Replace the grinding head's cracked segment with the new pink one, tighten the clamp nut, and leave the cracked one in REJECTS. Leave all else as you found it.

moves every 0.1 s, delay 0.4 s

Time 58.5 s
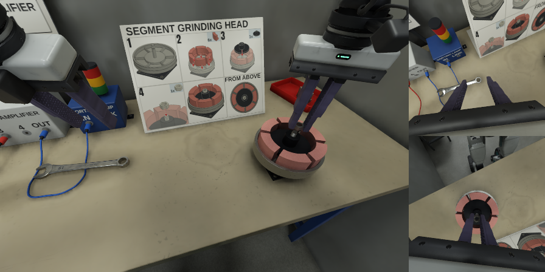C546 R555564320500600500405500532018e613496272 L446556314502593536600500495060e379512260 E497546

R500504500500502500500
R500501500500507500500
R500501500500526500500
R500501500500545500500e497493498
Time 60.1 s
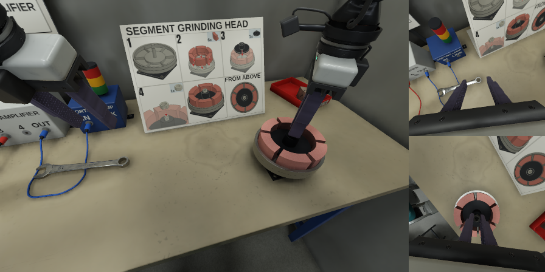C546 R554568320500600500556500583018e609490269 L446556314502593536600500495060e379512260 E497546

R500501499500500500510
R500501499500500500509
hold
hold
R500500500500499500500
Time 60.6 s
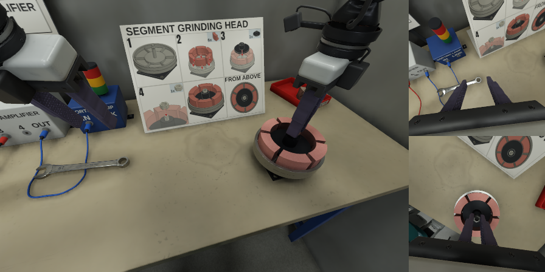C546 R554568320500600500577500564018e608489269 L446556314502593536600500495060e379512260 E497546

hold
R505499496500495500500e508506497
R515498487500488500500
R516499485500488500500
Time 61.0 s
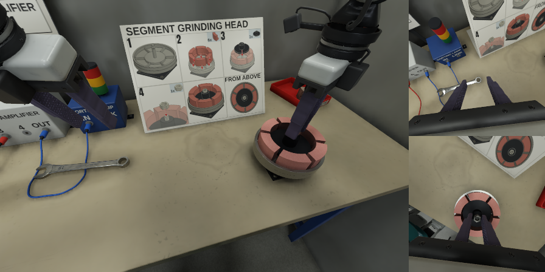C546 R554568320500600500577500564027e608489269 L446556314502593536600500495060e379512260 E497546

R508500492500494500500
R501500499
hold
R500500500500500500473
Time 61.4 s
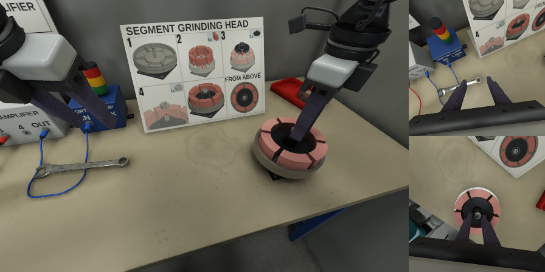C546 R558568317500600500571500571027e612491266 L446556314502593536600500495060e379512260 E497546

hold
hold
hold
hold
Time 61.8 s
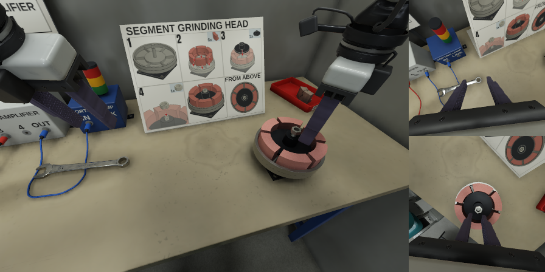C546 R560568315500600500567500574027e615492265 L446556314502593536600500495060e379512260 E497546

hold
R496500499500496500500
R490500496500488500500
R485500498500487500500
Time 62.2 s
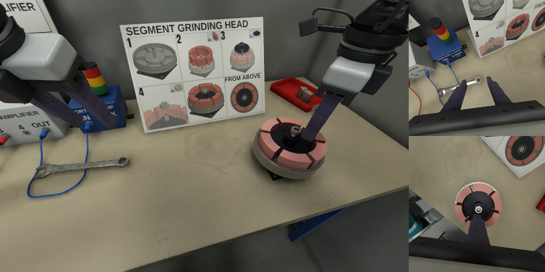C546 R560568315500600500567500574000e615492265 L446556314502593536600500495060e379512260 E497546

R483500504
R480500511
R482500516e486499516
R490501517e493507516
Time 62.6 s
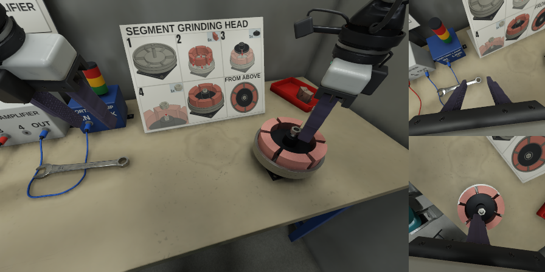C546 R557568314500600500558499581000e614492265 L446556314502593536600500495060e379512260 E497546

R500501517e499510512
R509501518
R513501516
R516501509
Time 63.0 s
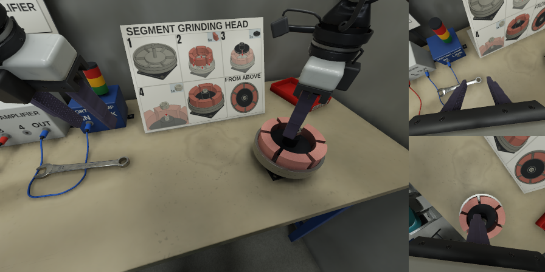C546 R549568318500600499556500583000e608490271 L446556314502593536600500495060e379512260 E497546

R519501499500500499500
R522501489
R520501482
R511501481
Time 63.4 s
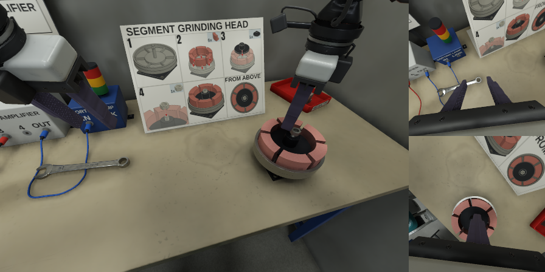C546 R552568325499600500556500583000e608493274 L446557314502593536600500495060e379512260 E497546

R500501480
R490501479
R486501483
R484501491
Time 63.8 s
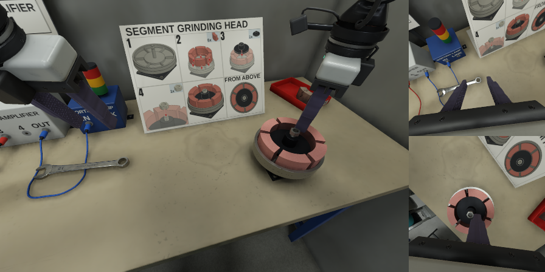C546 R560569322500600502556498583000e613495270 L446557314502593536600500495060e379512260 E497546

R481501501e491498509
R480501510
R482501515
R490500517
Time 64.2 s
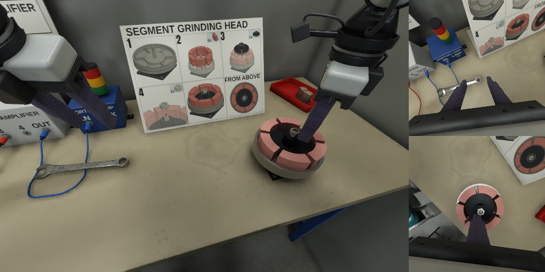C546 R558569315501600500556499583000e614494267 L446556314502593536600500495060e379512260 E497546

R500500519
R509501519
R513501516
R516501509
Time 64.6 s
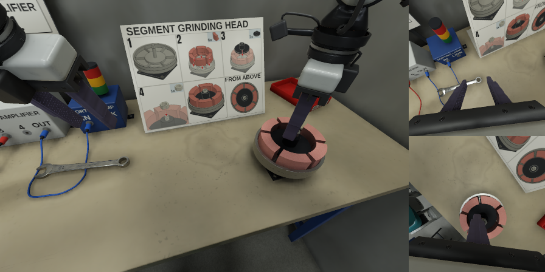C545 R549569318501600499556501583000e609492272 L446556314502593536600500495060e379512260 E497546

R519501499
R521501490
R520501483
R511501481
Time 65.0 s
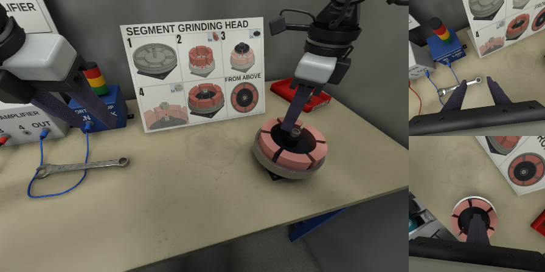C546 R552569325500600500556500583000e607493275 L446556314502593536600500495060e379512260 E497546

R500501479e509504492
R491501479
R487501483
R483500491
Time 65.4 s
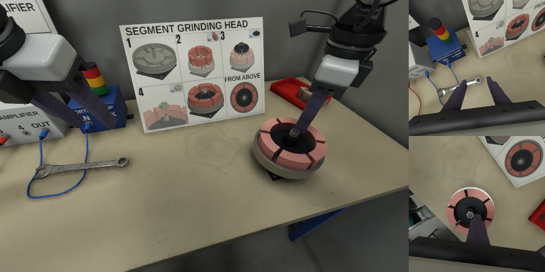C546 R560569322500600501556499583000e613495270 L446556314502593536600500495060e379512260 E497546

R481500501
R484498506500496502500
R492494503501489501500
R500491501501483501530
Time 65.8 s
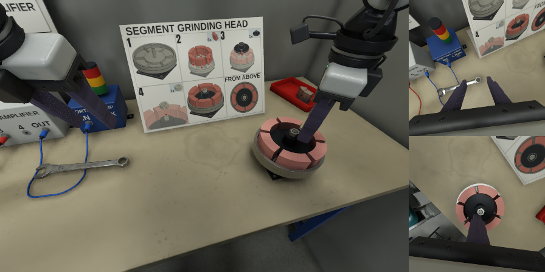C546 R557569315501600500556499583000e615495268 L446556314502593536600500495060e379512260 E497546

R505491504500482500500
R506495509500482500500
R505500512500482500500
R504502510500486500500
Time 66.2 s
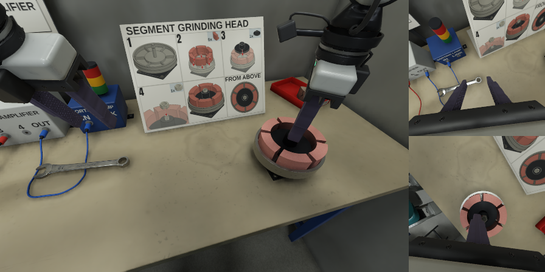C546 R552568315500600500546500589000e611493270 L446556314502593536600500495060e379512260 E497546

hold
hold
R500500500500500500500
hold
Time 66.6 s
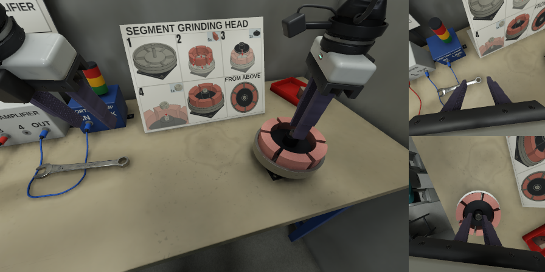C546 R554566319500600500520500598030e612495271 L446556314502593536600500495060e379512260 E497546

hold
R499506499500494500500e503506503
R499511499500489500470
R500508500500492500500
hold
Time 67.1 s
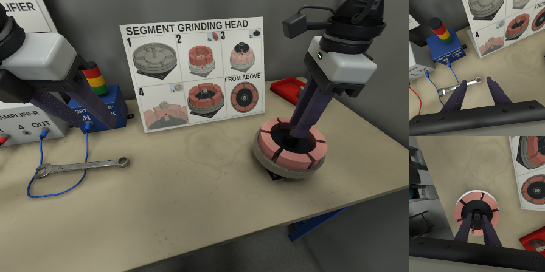C546 R555566320500600500517500599030e612495271 L446556314502593536600500495060e379512260 E497546

R500500500
hold
hold
R501500499500504500500
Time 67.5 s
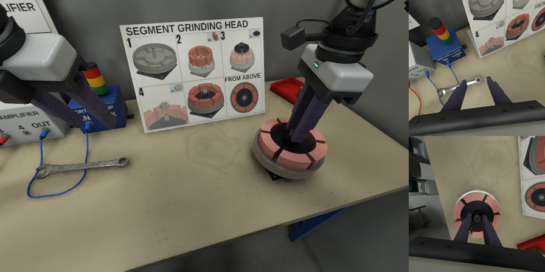C546 R554570320500600500506500600030e613497273 L446556314502593536600500495060e379512260 E497546

R501500499500523500500
R501500499500543500500
R500500499500552500500e495490496
R500500499500555500500
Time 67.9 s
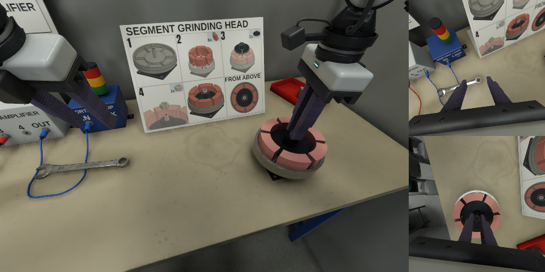C546 R554570320500600500507500600018e613497273 L446556314502593536600500495060e379512260 E497546

R500500499500555500500
R500500498500554499500e494489496
R500500498500554499500e498497499
R500500498499554500500e499500500
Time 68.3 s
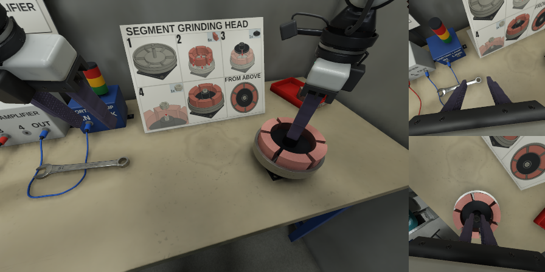C546 R554570320500600500565500576018e611494271 L446556314502593536600500495060e379512260 E497546

R500500498499555500500e500501501
R500500498499551500500
R499500498499531500500
R499500498500512500500
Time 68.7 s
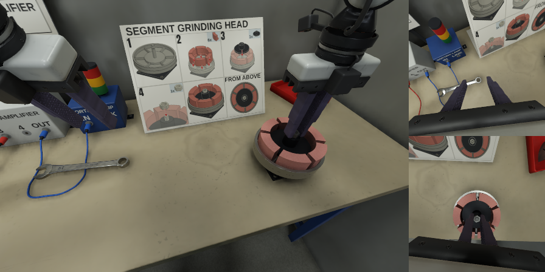C546 R555570320500600501600500504018e609490270 L446556314502593536600500495060e379512260 E497546

hold
hold
R499500498499502500514
hold
